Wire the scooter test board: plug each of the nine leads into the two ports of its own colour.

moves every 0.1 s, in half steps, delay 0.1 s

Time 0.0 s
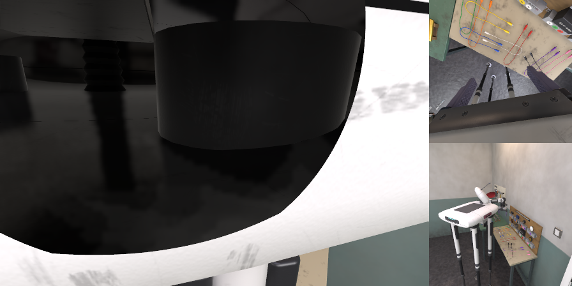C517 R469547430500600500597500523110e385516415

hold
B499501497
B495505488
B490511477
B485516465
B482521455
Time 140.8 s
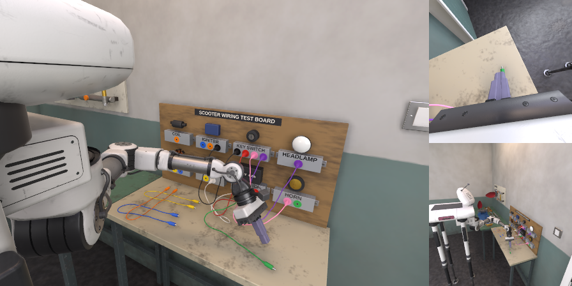C517 R545626382544582462434500424000e429570415

R505532496500504500500
R501516498
R500506500
hold
R500500500
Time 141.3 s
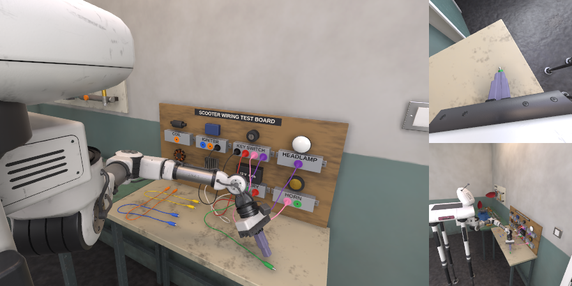C517 R547635381542582460431500428000e432575414

hold
hold
R503512499500498500526
R504524498503496499500
R504532498
R504532498500496500500
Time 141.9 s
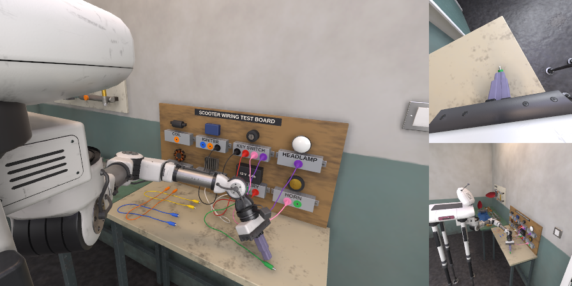C517 R547638380543582462432501427000e432576414

R504526498e507506500
R503518499e504502500
R500508500
hold
R500500500
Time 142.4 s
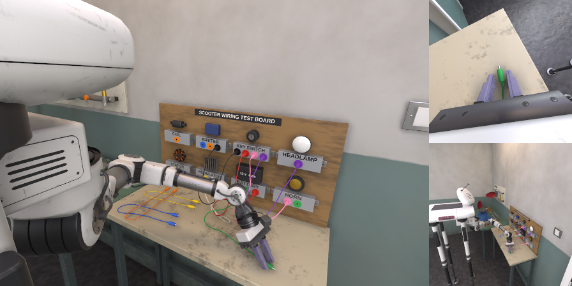C517 R548643380543582462433501426026e433578414

R500500500500500500474
hold
R500500500
hold
hold
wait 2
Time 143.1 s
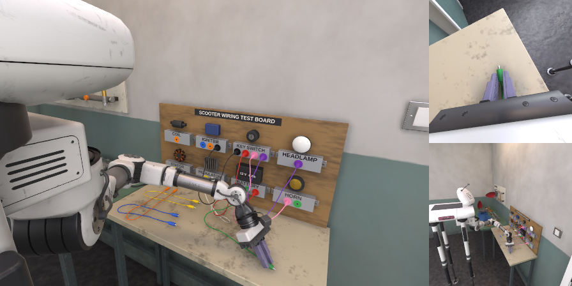C517 R548643380543582462433501426011e433579414

hold
R500480500
R501454498
R501428498502494501500e496456507
R501416498502486501500e491446507
R504418500500474500500e488442505
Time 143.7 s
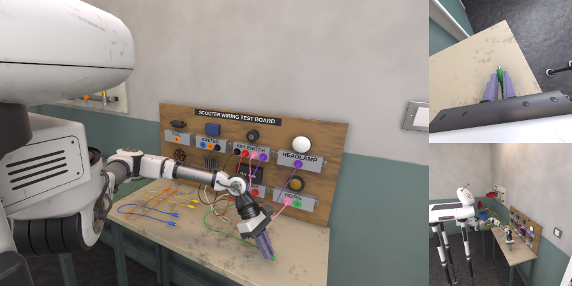C517 R548632380544582464436501423011e433574415

R510426503498462499500
R516434512500450500500
R526442520500442500500
R536454530500440500500
R544466540500438500500
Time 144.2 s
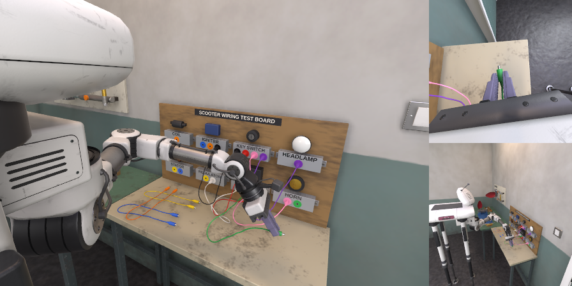C517 R552613383555582486473501404011e432557416

R549476547500438500500
R551486551500438500500e561476499
R549494554500438500500e565480496
R544500556500438500500
R540504558501438498500
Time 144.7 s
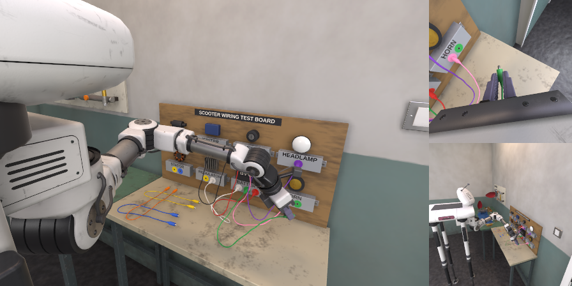C517 R566609397554583518530501405011e446549415

R537506559501438498500
R535510560498440499500e570506488
R534514561498442499500e569508485
R532516560500448500500e566512483
R529518557500458500500e559512482
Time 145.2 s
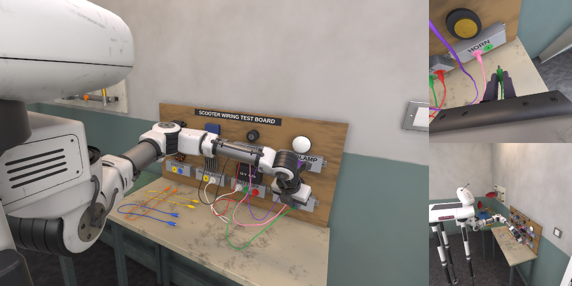C517 R576612413537582543576500435011e465551412

R526514547500472500500
R518508536500484500500
R511504520
R506502510501498498500
R502502504
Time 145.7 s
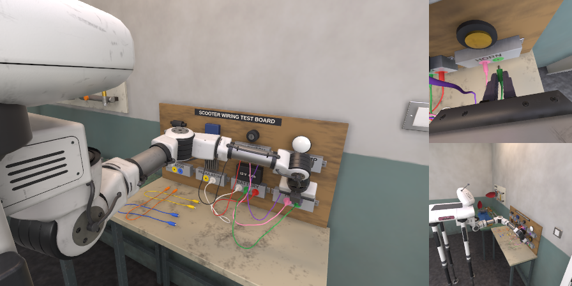C517 R581615423527582550587501451011e476554409

R500502500500500500500
hold
R500500500
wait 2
R501510503
R503522506
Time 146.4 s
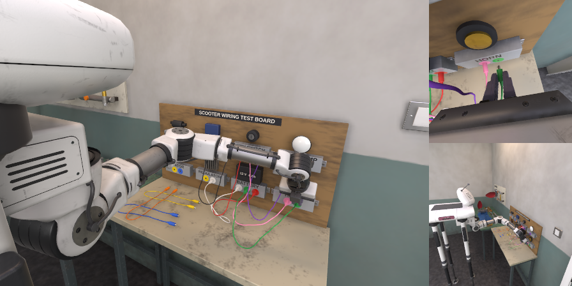C517 R581615424527582550587501451011e476554409

R504532509
R505534512e505514499
R505524515e508510498
R507512516e508508498
R507504516e506504497
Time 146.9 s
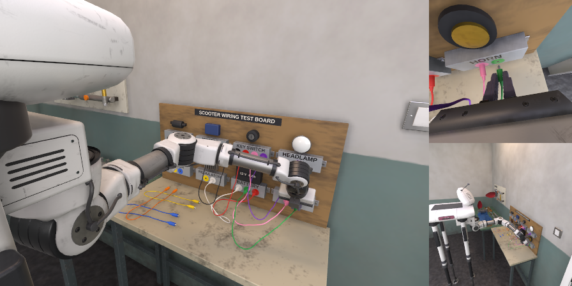C517 R583622427527582550587501451011e477558408

R509500517e506498497
R510500515e506500497
R510496515
R509498517
R511500520
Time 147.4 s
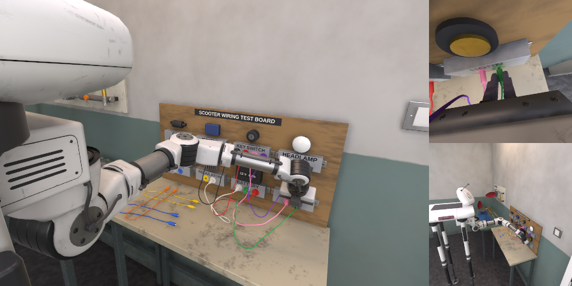C517 R584623430526583549587501451011e479558408

R509500517
hold
hold
R501500505501500498500
R499500497500500500500
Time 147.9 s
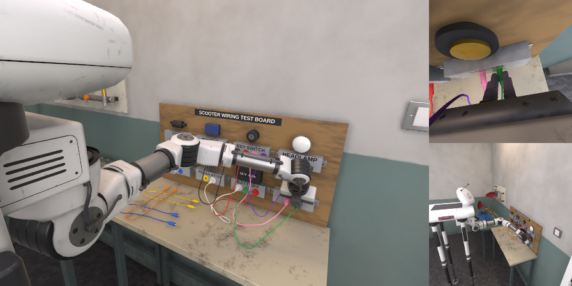C517 R585623431526583549587501451011e479559407

R498500496
hold
hold
R500498500500500500500
hold
hold
hold
R498500499500500500514
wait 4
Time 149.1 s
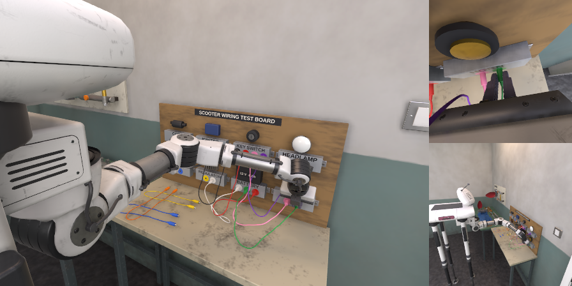C517 R585623431527583549587501451011e479559408

hold
hold
hold
R500498500
hold
R499494495
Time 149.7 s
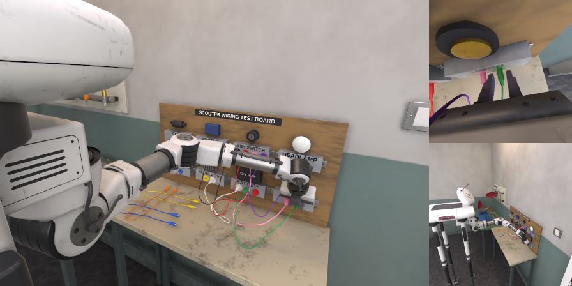C517 R585623430526583549587501451025e479559408

R491480483504500498500
R486466473510500494500
R483462469514500492500
R483466467517500491500
R481468468517500491500e486474504
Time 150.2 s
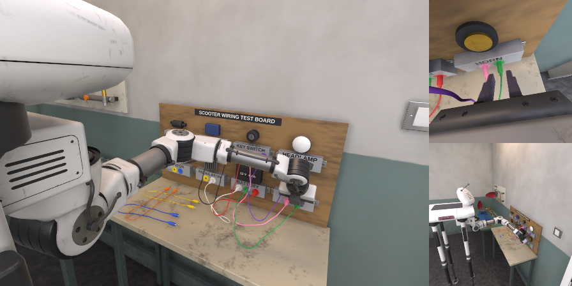C517 R581615424531576557587501451025e474554409

R482468464517500491500e487470502
R478470462519500491500
R478472459519500491500
R479472460517498491500
R475470455513498494474
